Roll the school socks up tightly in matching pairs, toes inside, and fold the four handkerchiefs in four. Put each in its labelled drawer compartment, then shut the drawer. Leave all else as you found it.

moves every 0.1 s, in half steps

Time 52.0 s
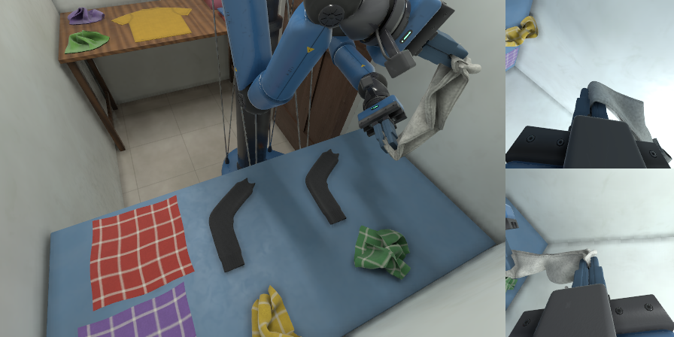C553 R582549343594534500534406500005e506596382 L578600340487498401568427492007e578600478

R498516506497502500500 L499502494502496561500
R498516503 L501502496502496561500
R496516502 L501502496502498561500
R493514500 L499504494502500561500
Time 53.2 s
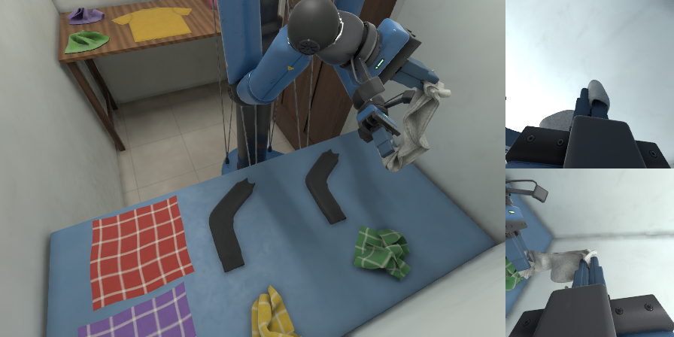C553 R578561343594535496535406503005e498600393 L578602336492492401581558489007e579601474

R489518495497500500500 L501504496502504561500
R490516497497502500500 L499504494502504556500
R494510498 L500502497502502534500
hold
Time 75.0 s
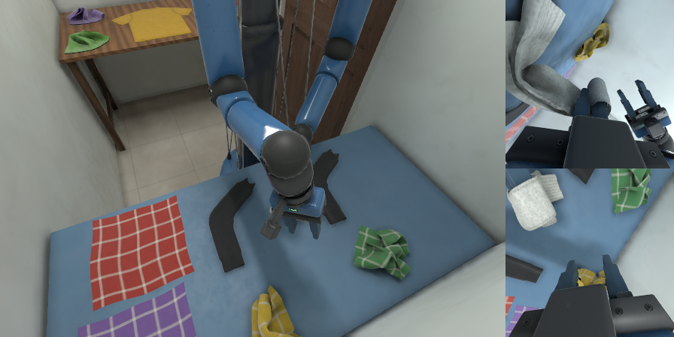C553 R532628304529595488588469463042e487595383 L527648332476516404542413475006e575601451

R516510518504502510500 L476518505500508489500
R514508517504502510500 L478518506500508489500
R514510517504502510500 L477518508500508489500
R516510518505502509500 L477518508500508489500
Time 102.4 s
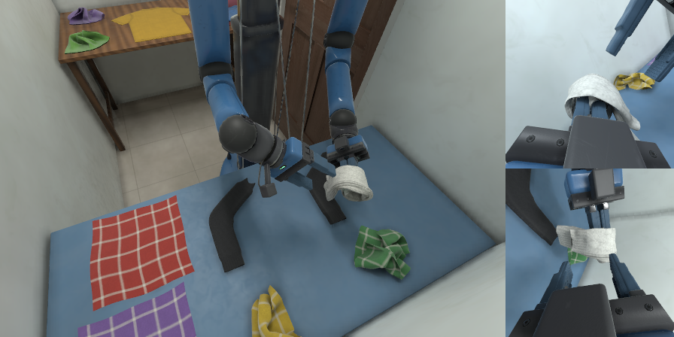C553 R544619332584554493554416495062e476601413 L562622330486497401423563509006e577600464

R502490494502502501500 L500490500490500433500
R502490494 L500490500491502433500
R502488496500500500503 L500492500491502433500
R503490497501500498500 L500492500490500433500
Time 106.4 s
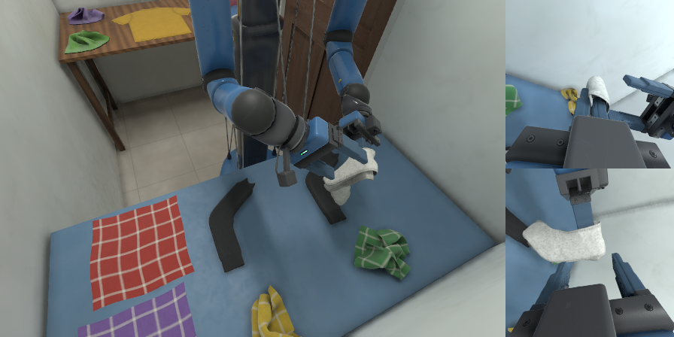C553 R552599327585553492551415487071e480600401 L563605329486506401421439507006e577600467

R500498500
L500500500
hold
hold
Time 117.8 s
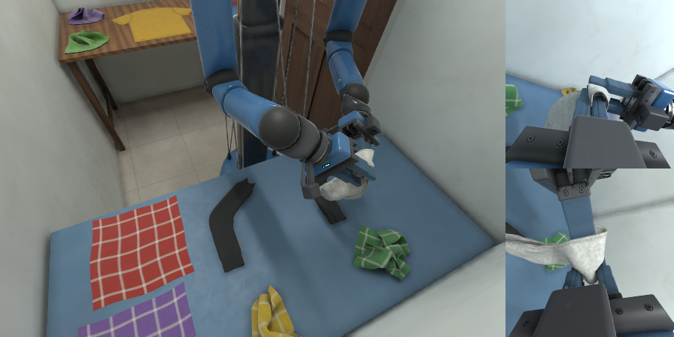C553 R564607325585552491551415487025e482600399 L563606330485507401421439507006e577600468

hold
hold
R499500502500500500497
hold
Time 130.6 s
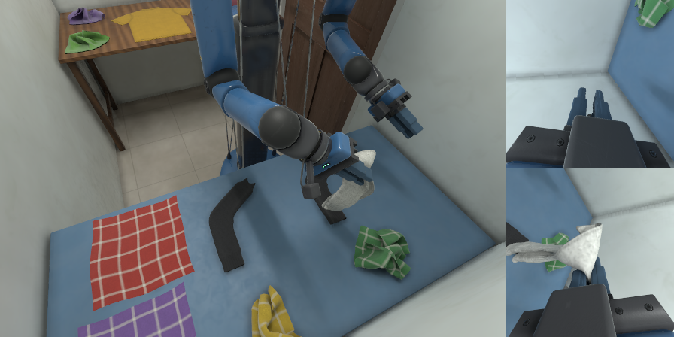C553 R564607325585552491551415487010e482600399 L612614366560534427487593533014e575593489

L501550539478452578500
L494548539480452572500
L491544537483452565500
L484540537485452561500
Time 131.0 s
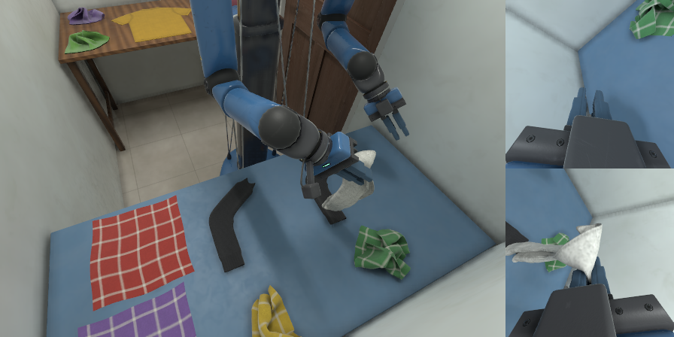C553 R564607325585552491551415487010e482600399 L612627376556561444426567499014e574593489

L479534534489456556500
L475530533491458551500
L473526528493460547500
L472524525495462543500
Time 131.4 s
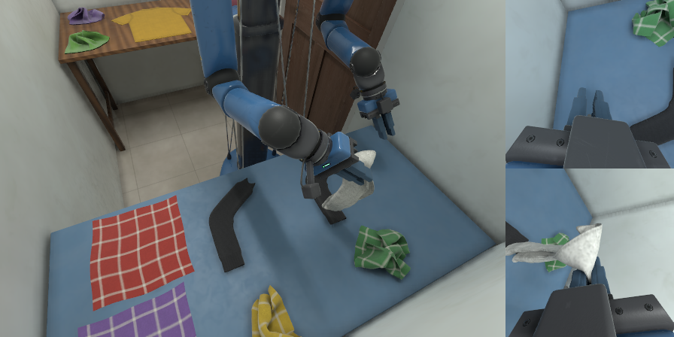C553 R564607325585552491551415487010e482600399 L606634384545578456411532467014e572593489

L473518523497466538500
L475514522497470532500
L477510518500474526500
L478508515501480522500
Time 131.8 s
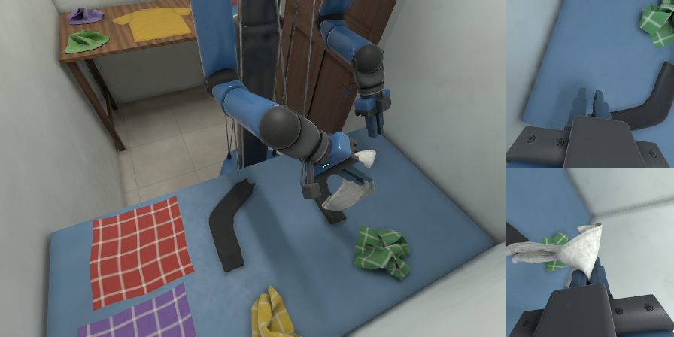C553 R564607325585552491551415487010e482600399 L601637389534587464417510446014e572593489

L483506510500484520500
L487506510500486515500
L491504507501490509500
hold
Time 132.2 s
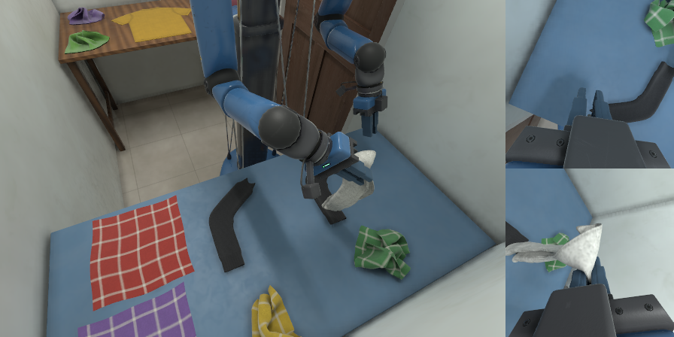C553 R564607325585552491551415487010e482600399 L597639391527591467422500437014e571593489

hold
hold
R496500498500504500500
R492500494499510502500
R488498493500518504500
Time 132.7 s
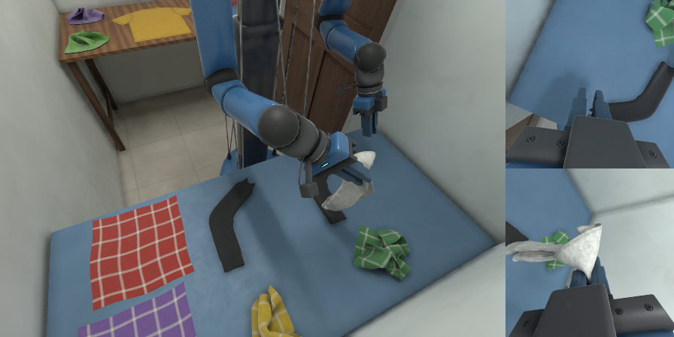C553 R563607324584553488551415485010e481600400 L597639391527591467422500437014e571593489

R484498491502522505500
R479500489502526505500
R477500488503530508500
R478500486503530508500
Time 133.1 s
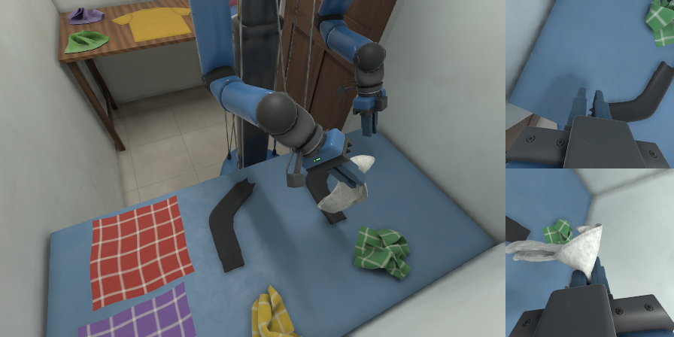C553 R559607322579556475551418475010e480600405 L597639391527591467422500437014e571593489

R478500486502530505500
R475500487502530505500
R473500486503530508500
R474500485503530508500
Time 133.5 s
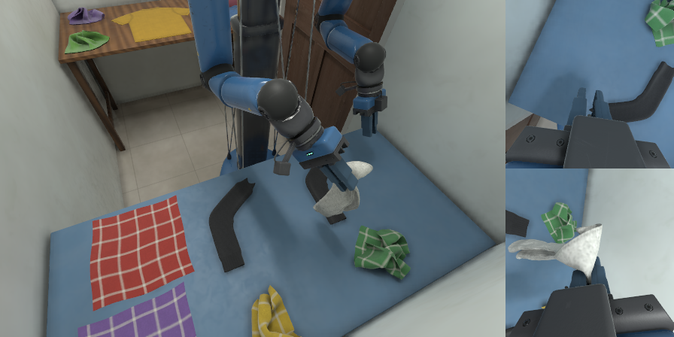C553 R553607319568561459548421462010e478601409 L597639391527591467422500437014e571593489

R473502486503530508500
R473502486503530508500
R473500486503530508500
R473500486501530507500
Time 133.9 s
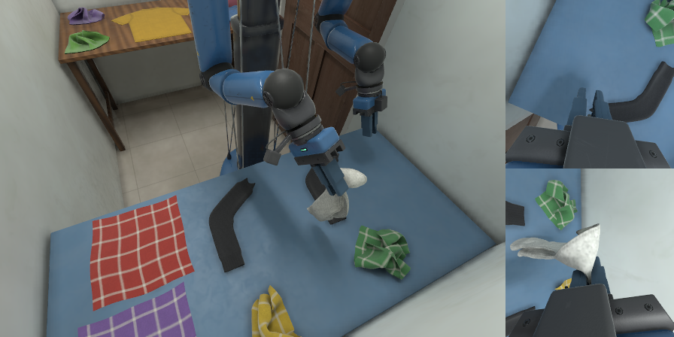C553 R547607316552566446541425448010e478601410 L597639391527591467422500437014e571593489

R472500488501532507500
R472502488503530508500
R472500488504530506500
R472502488505530504500
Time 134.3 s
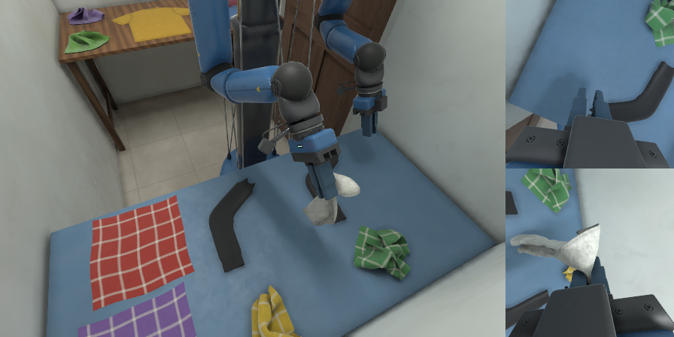C553 R541607313536569438533428439010e478601409 L597639391527591467422500437014e571593489

R471502487506530502500
R470502489508530501500
R472502490508530501500
R472502488508530501500
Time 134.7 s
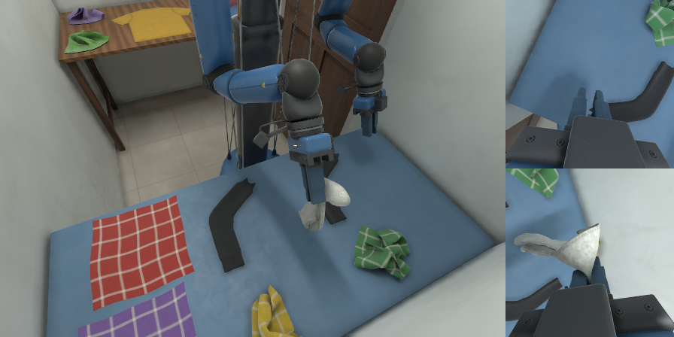C553 R535608311520573435519432430010e480600406 L597639391527591467422500437014e571593489

R472502490508530501500
R472502490507530499500
R472502490507530499500
R470502489508530501500
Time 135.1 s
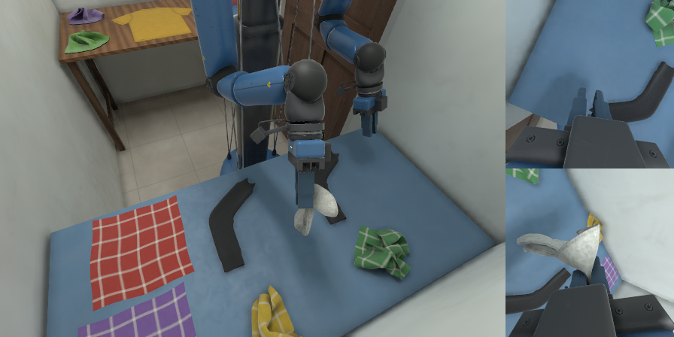C553 R528608308504577436499436423010e483600403 L597639391527591467422500437014e571593489

R470502489508530501500
R470504489509530499500
R470504489509530499500
R470504489508530501500
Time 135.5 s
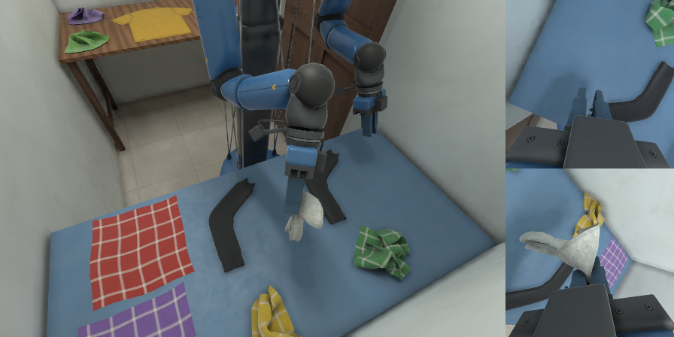C553 R521609306489581442481441421010e486599398 L597639391527591467422500437014e571593489

R472504490508530501500
R473504491507528499500
R477502492507526499500
R481502494504520500500
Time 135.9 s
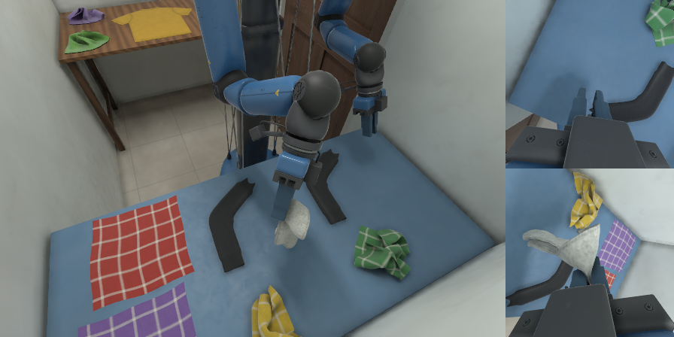C553 R515610304478584451464446424010e489598392 L597639391527591467422500437014e571593489

R486500496502512501500
R494500499502506501500
hold
R500500500
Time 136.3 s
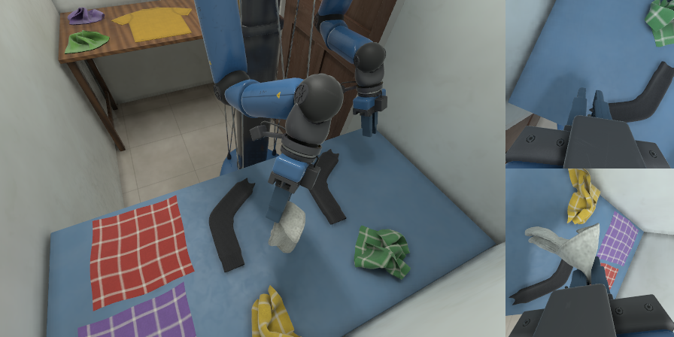C553 R513610303475585453459447426010e490597391 L597639391527591467422500437014e571593489

hold
hold
hold
hold
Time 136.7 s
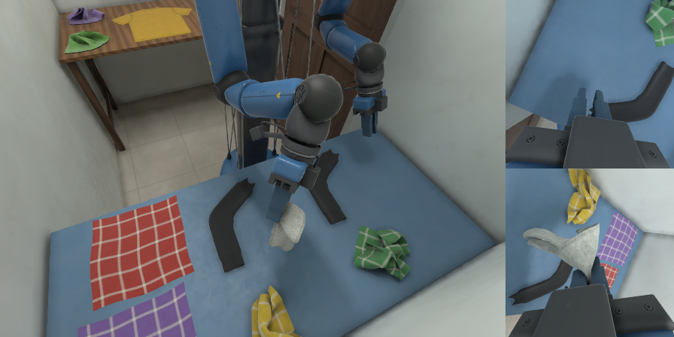C553 R513611303475585453460447426010e490597391 L597639391527591467422500437014e571593489

hold
hold
hold
hold
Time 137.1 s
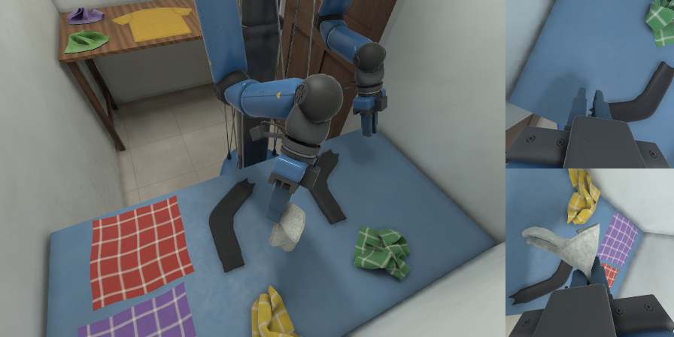C553 R513611303475585453460447426010e490597391 L597639391527591467422500437014e571593489

hold
R494498498499506497500
R488500497497512497500
R482500497498516495500
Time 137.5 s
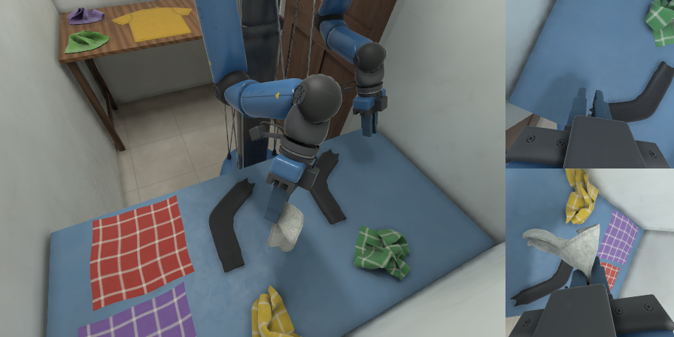C553 R512610303474585453456447428010e489597391 L597639391527591467422500437014e571593489

R478500495497520492500
R478500495497526492500
R479502498497528492500
R480504500495528491500
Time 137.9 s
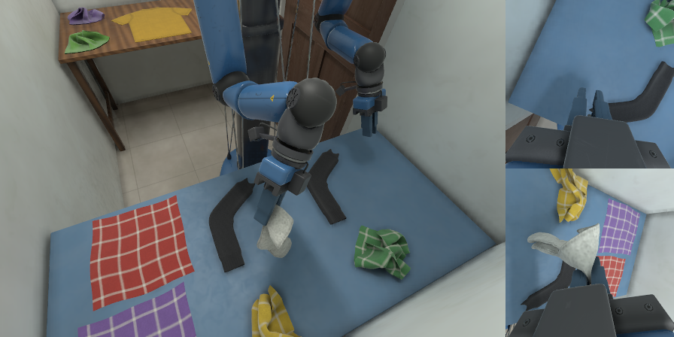C553 R508611302471585456442448437010e489597389 L597639391527591467422500437014e571593489

R481504503495528491500
R483504504495528491500
R485504504495528491500
R489506506495528491500
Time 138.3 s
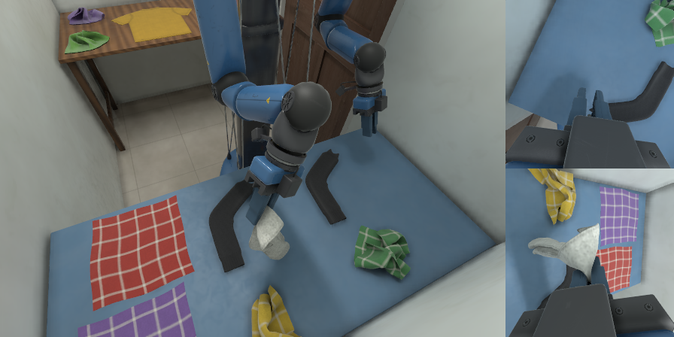C553 R503612303467586460425451456010e488597389 L597639391527591467422500437014e571593489

R491508507495528491500
R490508509495528491500
R492508509495528491500
R495510511495528491500
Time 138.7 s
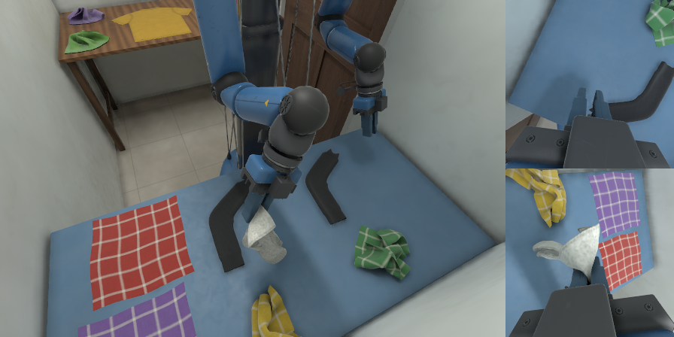C553 R501614305465586464414455475010e488597390 L597639391527591467422500437014e571593489

R497512512498526490500
R499516513503514488500
R503522514508502486500
R509532519511496485500
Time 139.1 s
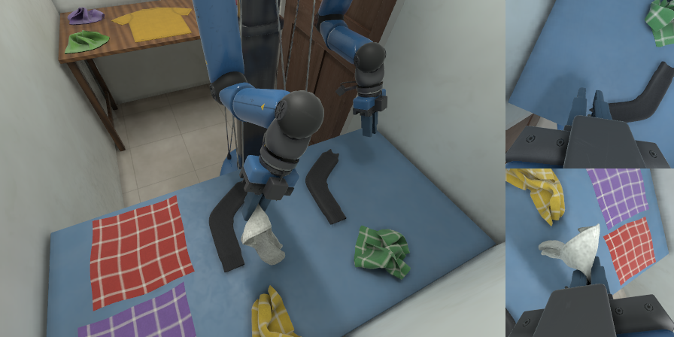C553 R501617307467589468409461485010e487598391 L597639391527591467422500437014e571593489

R514542523513492484500
R519550528513490484500
R521554528513490484500
R521554528513490484500
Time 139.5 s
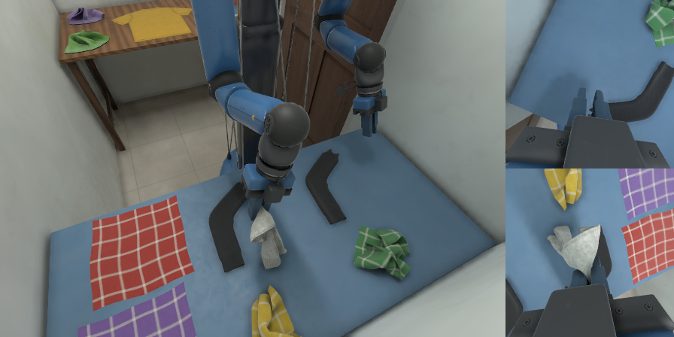C553 R505629313482596477406476475010e484599395 L597639391527591467422500437014e571593489

R522550529512490481500
R522544529514488482497
R522538529516486483500
R524534530517484481500
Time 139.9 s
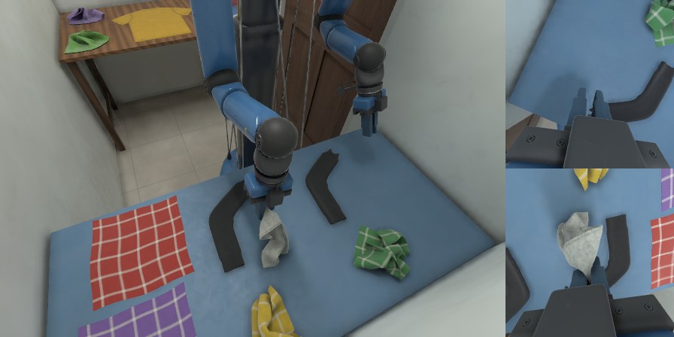C553 R510639319496599486407492465010e482600399 L597639391527591467422500437014e571593489

R525534528517482481500
R525532528519482482500
R526532531519484482500
R529530530517484481500
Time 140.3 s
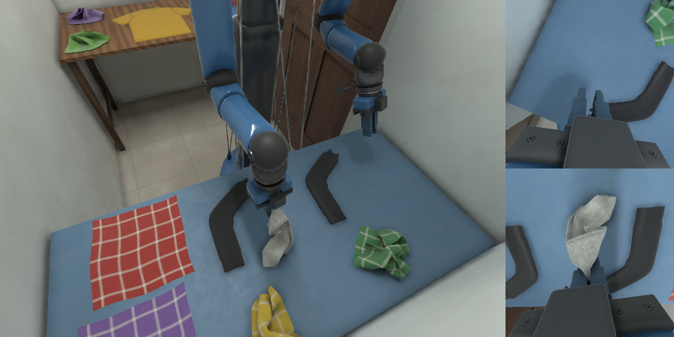C553 R516646326511599501412510453009e481600399 L597639391527591467422500437014e571593489

R528530531517484481500
R528528531517484481500
R527528533519482482500
R527526533519484482500
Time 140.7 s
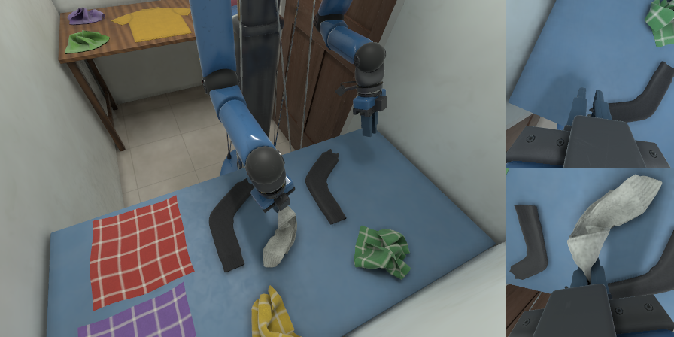C553 R522653333524596516422529445009e481600399 L597639391527591467422500437014e571593489

R527526533517486481500
R526526535517486481500
R526526535519484482500
R528524536519486480500
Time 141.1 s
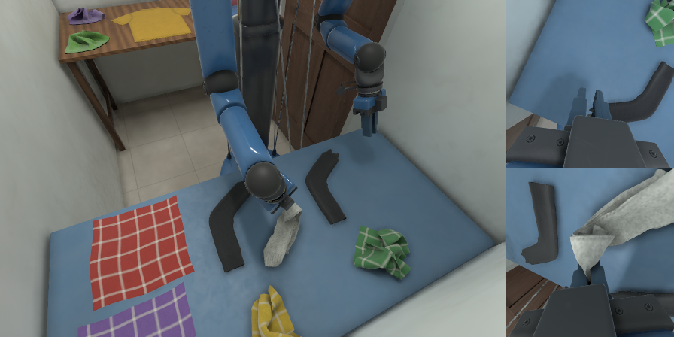C553 R528658340533589530432545442009e482599397 L597639391527591467422500437014e571593489

R527522538518486479500
R524520534516486483500
R522518531515488485500
R518514525512492488500
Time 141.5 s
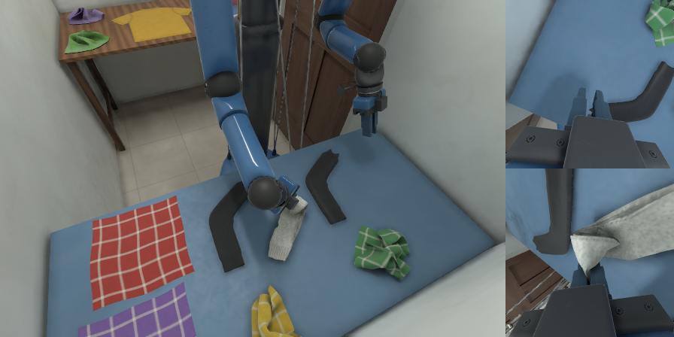C553 R534664348542578547447563443009e483599394 L597639391527591467422500437014e571593489

R513510516508494491500
R505504509
hold
hold
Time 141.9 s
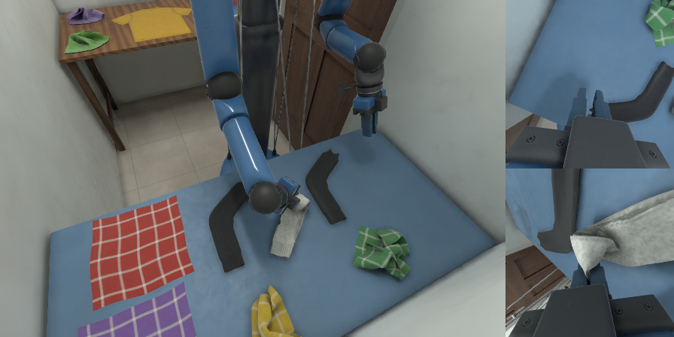C553 R536665351544574551451567444009e483598393 L597639391527591467422500437014e571593489

hold
R502502501503498497500
R502504501507494494500
R500506500512490492500
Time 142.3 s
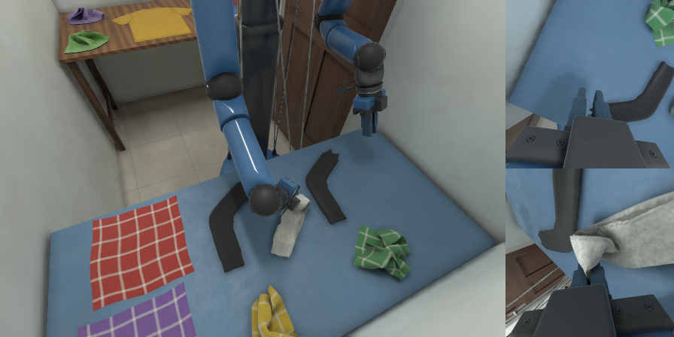C553 R536666351544572553454569445009e484598391 L597639391527591467422500437014e571593489

R502508501515488489500
R502508501516488487500
R500506500515490489500
R500504500512492492500
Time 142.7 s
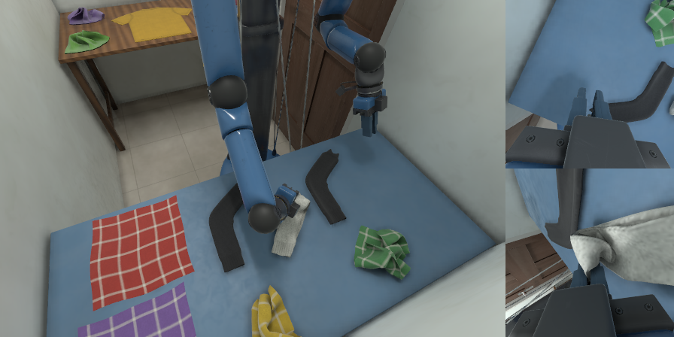C553 R536668351545561565465579450009e487594380 L597639391527591467422500437014e571593489

R501504503507492494500
R501502503503496497500
hold
hold
hold
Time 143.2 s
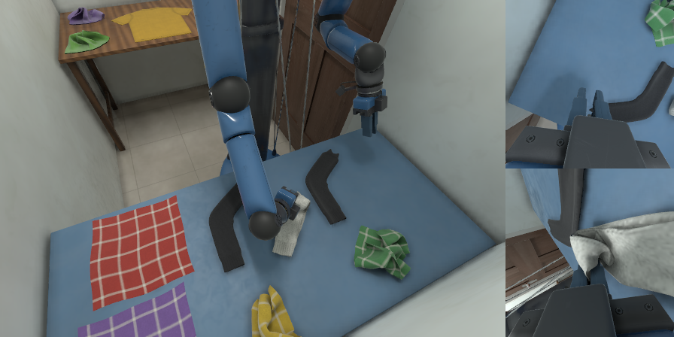C553 R537668351544557569469582452009e489592375 L597639391527591467422500437014e571593489

hold
R501496503500500500510
R502490505501500498521
R502486505
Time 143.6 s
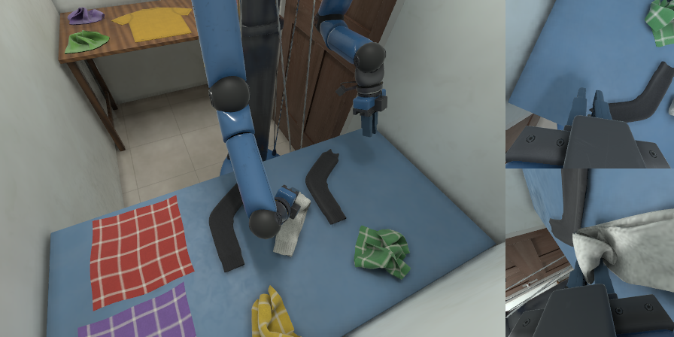C553 R537667352545557569469582452025e488593377 L597639391527591467422500437014e571593489

R499484502500498500500
R493482491
R488482477
R485482474
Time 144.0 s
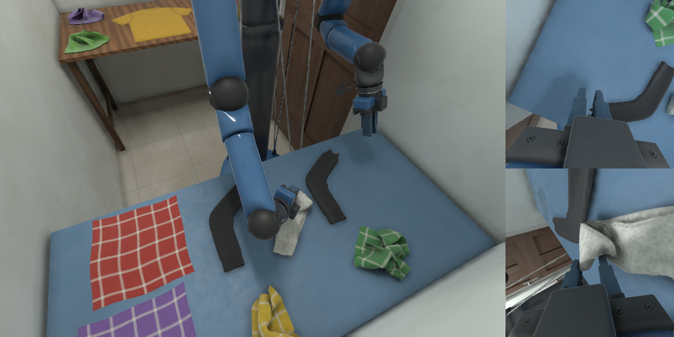C553 R535663349544557569469582452030e488593377 L597639391527591467422500437014e571593489

R486484477498500499505
R491486485491500505500
R498488495482500512509
R502490501477500514500
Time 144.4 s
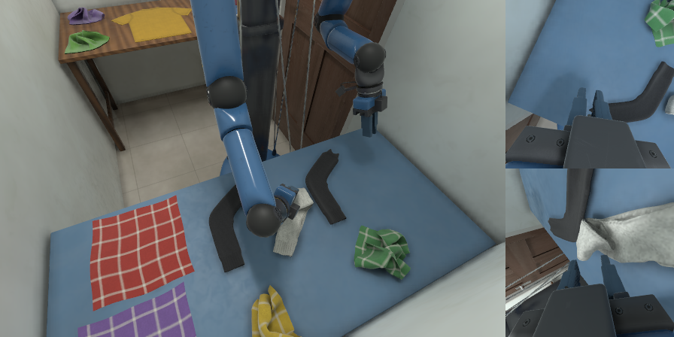C553 R533660346541566563465575444039e486594379 L597639390527591467422500437014e571593489

R504490500476500516507
R509490499475500518500
R511490500473500517505
R509490499474500515500
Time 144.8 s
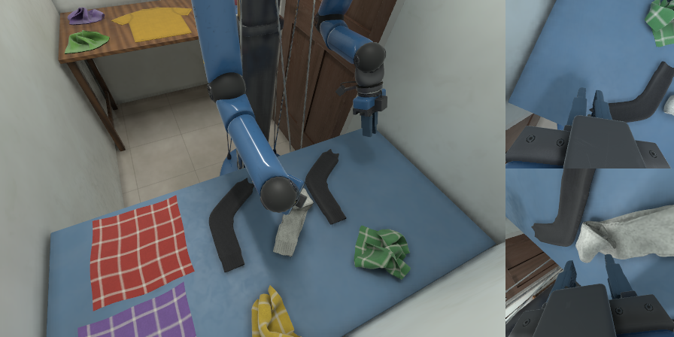C553 R535658346531582548456557431049e486597389 L597639391527591467422500437014e571593489

R509490499474500515505
R511494500474500515500
R511496500474500515503
R508498501476500516500
